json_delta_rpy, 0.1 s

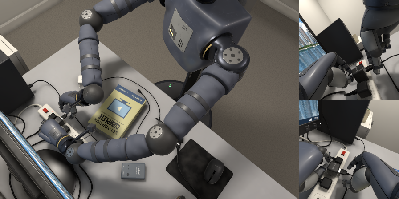R 608 1 62, 32 14 -94, 38 -92 -1, 18, tips 15 24 124, 15 70 125, 6 44 74, -10 40 66, -21 39 59. L 678 29 65, 15 -55 -82, -40 73 -56, 0, tips 15 -37 124, 16 -56 125, 6 -43 74, -10 -40 66, -21 -39 59. Base. Camera 565 522 1028, -27 -40 -88, -89 45 7

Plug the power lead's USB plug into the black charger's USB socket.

{"right": {"position": {"x": -1.3, "y": -1.1, "z": 1.0}, "rotation": {"roll": 0.5, "pitch": -2.3, "yaw": 0.4}}, "left": {"position": {"x": 0.0, "y": -0.6, "z": -0.2}, "rotation": {"roll": 0.0, "pitch": 0.0, "yaw": -0.6}}}
